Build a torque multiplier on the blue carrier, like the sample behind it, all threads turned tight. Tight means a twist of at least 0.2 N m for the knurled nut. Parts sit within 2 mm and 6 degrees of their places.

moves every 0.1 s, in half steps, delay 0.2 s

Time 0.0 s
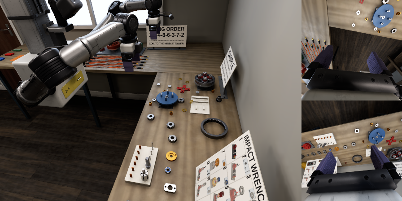C538 R473593437500600500521500598094e419561377 L500593533500600500479500402094e438561584

hold
B505500500
B517500500
B532500500
B546500500
B554500500
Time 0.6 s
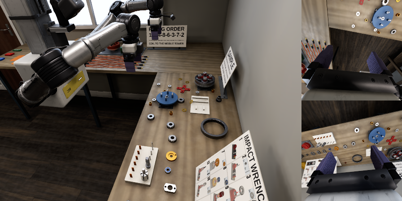C538 R477593436500600500521500598094e422561376 L503593532500600500479500402094e440561584

B557500500
B553500500
B543500500
B529500500
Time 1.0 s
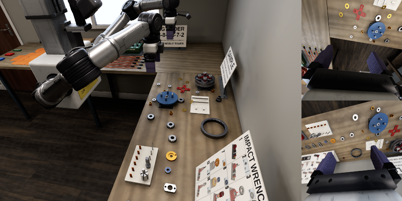C538 R500593431500600500521500598094e443561372 L527593527500600500479500402094e461561579

B512500500
hold
hold
R507524508500502500460 B501500500
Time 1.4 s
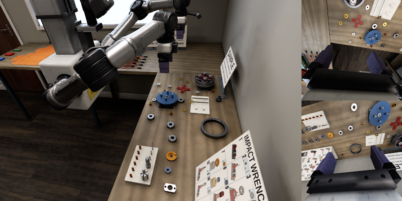C538 R511593429500600500521500598094e457561369 L537593525500600500479500402094e475561576

R519548516500506500460
R527578530500510500460
R530598538500514500500
R534610540500514500460e539542530
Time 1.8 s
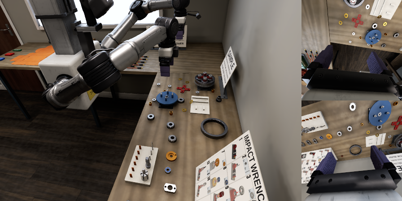C538 R513600431500600500524500597094e458563370 L537593525500600500479500402094e475561576

R538610540500514500460e539542535
R538608540500514500462e539546537
R536608541502514499500
R536608541502514499500
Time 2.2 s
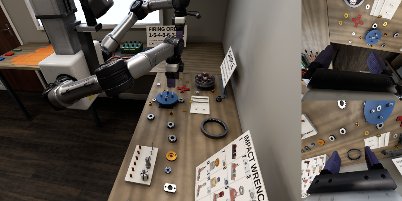C538 R520623440499600500533501594061e467572376 L537593525500600500479500402094e475561576

R535608539499514498500
R536608541499514498500
R536608541502514499500
R535608539502514499500
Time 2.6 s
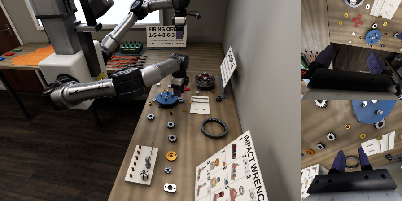C538 R528646449499600500543501590036e475585386 L537593525500600500479500402094e475561576

R532604534500512500500e521564558
R524580525499508498500
R514552515499506498500
R508524505
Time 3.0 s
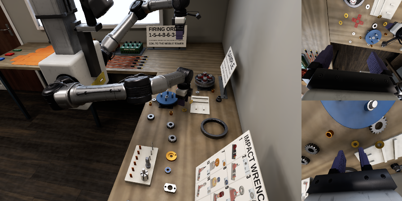C538 R535669457499600500551500586036e481600398 L537593525500600500479500402094e475561576

R503508501
hold
hold
R502510499
R503522498502500499500
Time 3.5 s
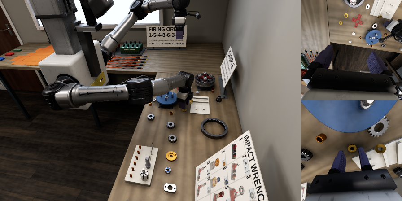C538 R536674458500600500553500585036e482604401 L537593525500600500479500402094e475561576

R503534498
R502536499
R501528502
R501516502
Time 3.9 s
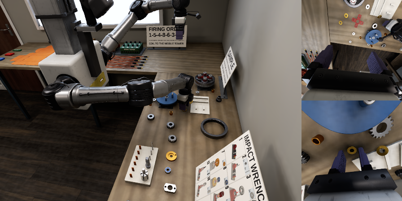C538 R537678457500600500553500585036e482607401 L537593525500600500479500402094e475561576

R502506499
hold
hold
R500500500500500500480
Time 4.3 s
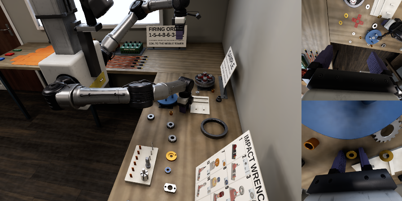C538 R537682458500600500553500585036e482610402 L537593525500600500479500402094e475561576

hold
hold
hold
hold
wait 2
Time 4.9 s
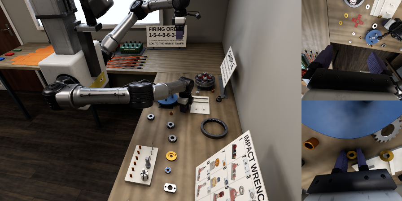C538 R537682458500600500553500585026e482610402 L537593525500600500479500402094e475561576

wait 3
R500488500
R498472501
R492444507
R485422518
R475408529
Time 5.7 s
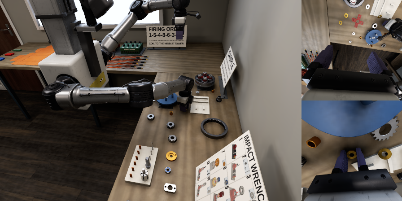C538 R537679458500600500553500585025e482608402 L537593525500600500479500402094e475561576

R465412539
R451438558e495450522
R440470571
R447494562
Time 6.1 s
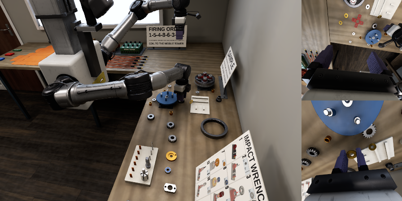C538 R532661463500600500553499585025e481597401 L537593525500600500479500402094e475561576

R463504543500498500500
R482506520
R495506508
R500504500
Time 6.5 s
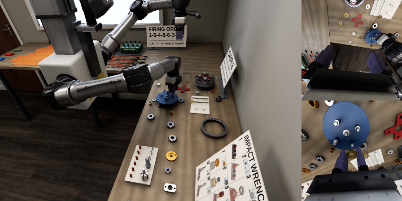C538 R521658476500600500552500585025e481592407 L537593525500600500479500402094e475561576

hold
hold
R502506499
R502514499500502500500
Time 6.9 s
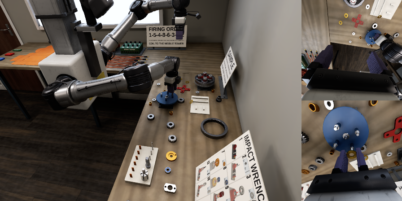C538 R521659477500600500552500585025e481592408 L537593525500600500479500402094e475561576

R500524500
R500530500
R501530502
R501528502
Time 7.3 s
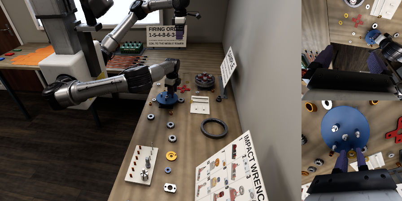C538 R521662477500600500553500585025e481594408 L537593525500600500479500402094e475561576

R500530500
R499530498
R500524500
R500516500500500500510
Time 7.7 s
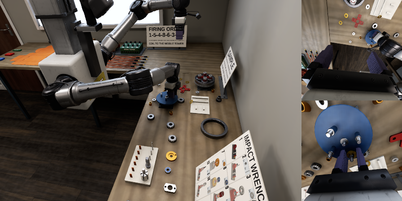C538 R521669477500600500553500585025e482598409 L537593525500600500479500402094e475561576

R500508500500500500506
hold
hold
hold
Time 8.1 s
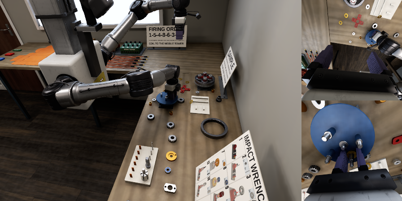C538 R521671477500600500553500585025e482600409 L537593525500600500479500402094e475561576

hold
hold
hold
R500484500
R504466500500498500505
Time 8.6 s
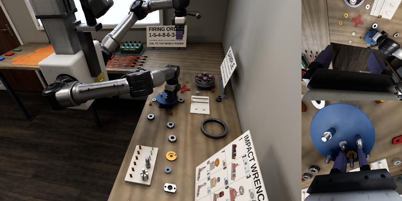C538 R521672477500600500553500585031e482600409 L537593525500600500479500402094e475561576

R518440499502492499500
R537426496504484495500
R575444492505466490500
R604482491507452484500
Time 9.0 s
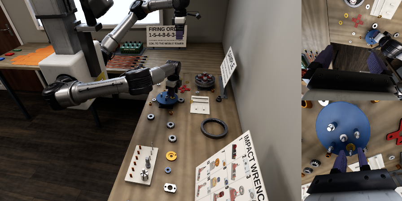C538 R523662476501600501549499587031e482597409 L537593525500600500479500402094e475561576

R596528493507456484500
R573560493503468486500
R537568496502482492500
R515558498
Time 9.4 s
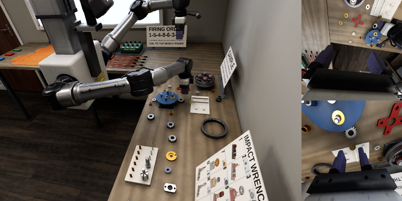C538 R542661475509599507522491597036e482601412 L537593525500600500479500402094e475561576

R504534500
hold
hold
hold
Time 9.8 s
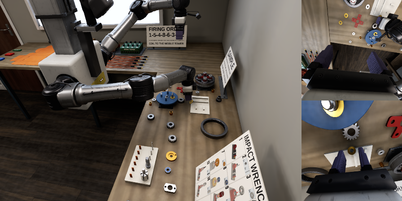C538 R546671474511599508516490598036e483609414 L537593525500600500479500402094e475561576

R500512500498500501500
R501524502
R499536503498502501500e499514514 Le498500501
R500540500497502499500
R500530500
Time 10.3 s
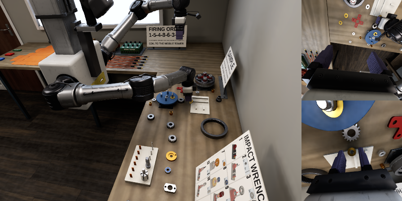C538 R546673474511599508516491598036e483610416 L537593525500600500479500402094e475561576

R500518500
hold
hold
R500500500500500500480
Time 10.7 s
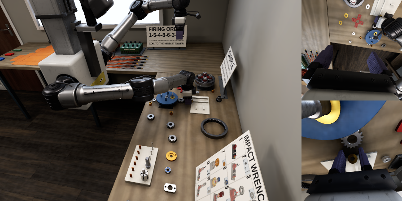C538 R546680474511599506517492598036e483613417 L537593525500600500479500402094e475561576

hold
hold
hold
hold
hold
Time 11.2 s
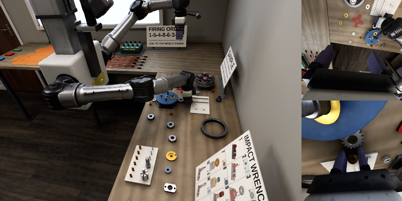C538 R546680474512599506517492598027e483613417 L537593525500600500479500402094e475561576

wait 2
R500488500
R497472499501502502500
R485446498508508509500
R468424498515516517500
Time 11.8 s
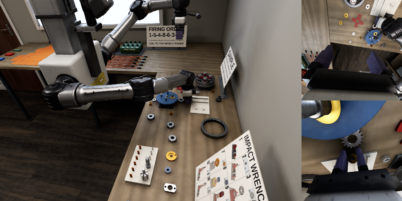C538 R546678474511599506517492598025e483613417 L537593525500600500479500402094e475561576

R451412497521526527500
R435412497526532536500
R420436495532540549500
R405464494533544559500
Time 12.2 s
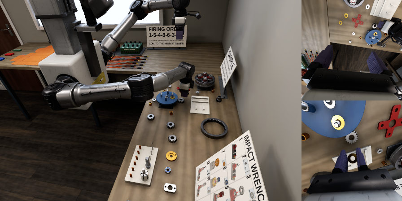C538 R538662474499598518533484593025e483605409 L537593525500600500479500402094e475561576

R396484495530546569500e488532418
R399492495526544571500e486544422
R422498495520534560500e487542440
R449504496513522541500e491532461
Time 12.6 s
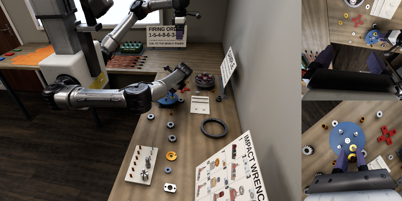C538 R518655473469585543567487573025e481606392 L537593525500600500479500402094e475561576

R474506499506510522500e493522481
R491504501
R500502500
hold
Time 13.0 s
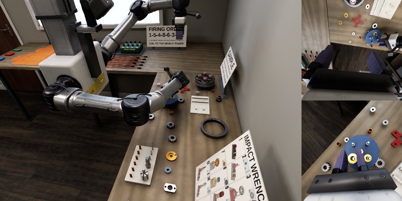C538 R508655472456571555578500562025e479613383 L537593525500600500479500402094e475562576

hold
hold
R502506499501500497500
R502514499502502496500
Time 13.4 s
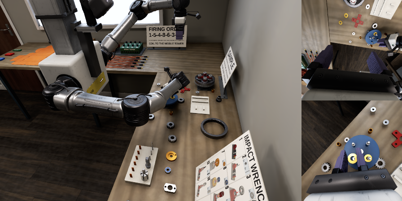C538 R508656472456571555578500562025e479614383 L537593525500600500479500402094e475562576

R501524497503502498500
R501530497503500498500
R502532499
R500530500
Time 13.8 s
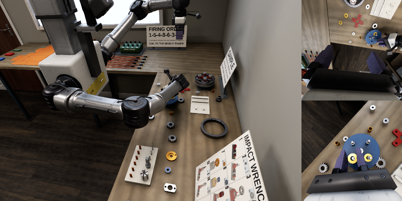C538 R509659472457570557579498562025e478615382 L537593525500600500479500402094e475561576

R500530500
R500530500
R500524500
R500516500500500500510
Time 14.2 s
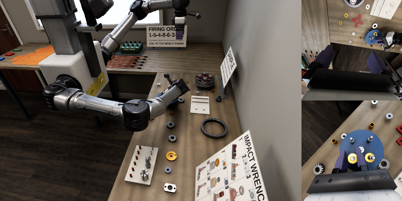C538 R509666472458570557578497562025e478620382 L537593525500600500479500402094e475561576

R500508500500502500507
hold
R499504498500500500500
hold
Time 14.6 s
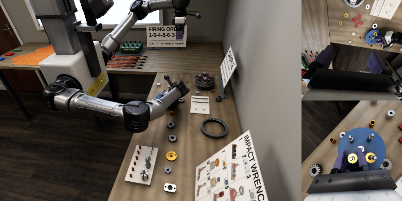C538 R509668472458570557579497562029e478622383 L537593525500600500479500402094e475561576

hold
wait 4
L499500503
L498498508
L497498514499502498500
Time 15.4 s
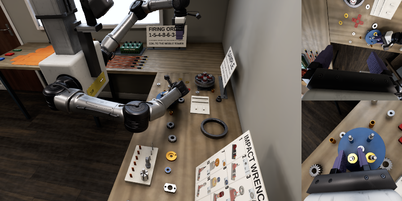C538 R509668472458570558579497562032e478622383 L537593525500600500479500402094e475561576

L495496519497502499500e485496514
L494496525497502499500e480494517
L492494530496502498500e476494522
L489496537496502498500e474498527
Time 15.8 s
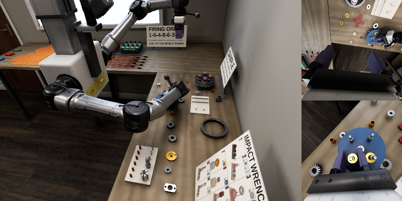C538 R509668472458570558579497562032e478622383 L536593527501600500479500402094e473561578

L487496540495504499500e469500530
L485498544493504497500e466502532
L484498547492504495500e462504534
L482500551491506496500e460506538
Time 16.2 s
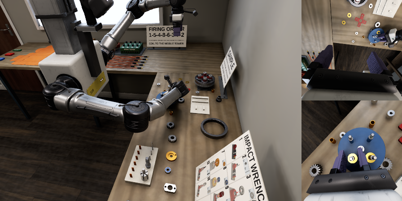C538 R509668472458570558579497562032e478622383 L534591535502600496476497403094e468561583

L478504553489508497500e458510539
L476508554488508496500e455514541
L475512552488508496500e455520541
L474516550485510495500e453524542
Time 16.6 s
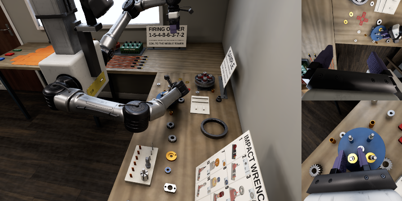C538 R509668472458570558579497562032e478622383 L530591546505599489472491404094e459562592

L472522547483512494500e456532543
L470528544481514495500e454538544
L471532536480516493500e455542541
L473536528479518492500e458550539
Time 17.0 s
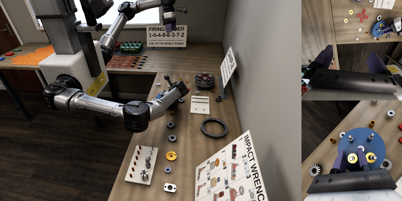C538 R509668472458570558579497562032e478622383 L525595557508597477464481408094e449568601

L475540520476518491500e466558537
L478544513476518491500e471564534
L481544507476518491500e475564529
L488542503473516490500e482568525
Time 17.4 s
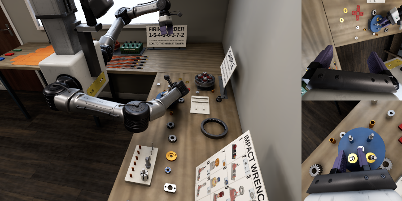C538 R509668472458570558579497562032e478622383 L520601563509593463453471416094e440579610

L493540500474512492500e491570520
L502540499476508496500e499574514
L509538499478502499500e505568509
L516536500480498502500e512564504
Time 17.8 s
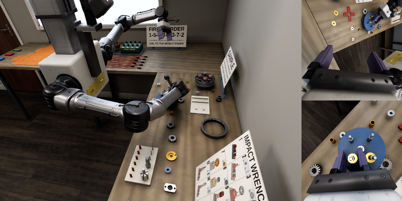C538 R509668472458570558579497562032e478622383 L516611565510582443441459431094e436593615

L524534497483496503500
L528534492485494507500e532564495
Re499498498 L534534487487494510500e538556489
L538528477488496512500e548546483
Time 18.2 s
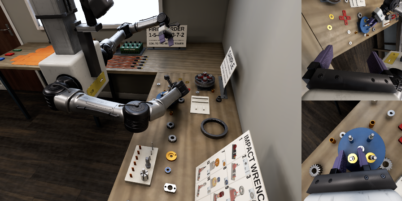C538 R509668472458570558579497562032e478622383 L519618564509573433440450437094e439608616

L541524468490498511500e554546477
L543520458493500511500e556536473
L541514452496502509500e559526469
L543506446498504508500e564512466
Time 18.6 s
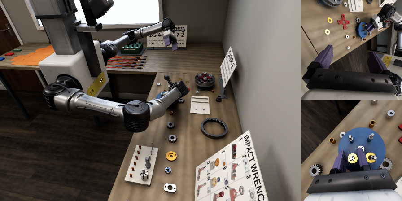C538 R509668472458570558579497562032e478622383 L528625560506567426447439441094e449619612

L542502442501504509500e566504463
L540496439504506507500e567496460
L538490435508506505500e561490458
L534488435509506504500e557482459
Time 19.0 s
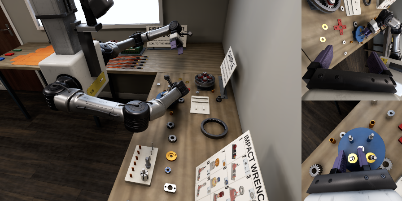C538 R509668472458570558579497562032e478622383 L537627549499566424450434443094e462623605

L528488439514508503500e552472459
L524488443519508500500e549462461
L521490453522508498500e542456465
L517492462524510497500e536458467
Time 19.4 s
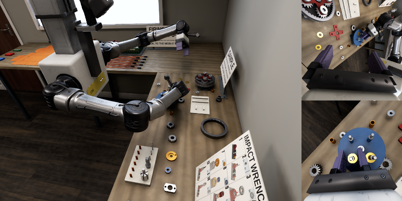C538 R509668472458570558579497562032e478621383 L544625535493571430449437441094e475619596

Re501498502 L512496469525510494500e528454469
L510498478526510493500e519448477
L508502490529508494500e514452480
L510498497528508492500e513452478
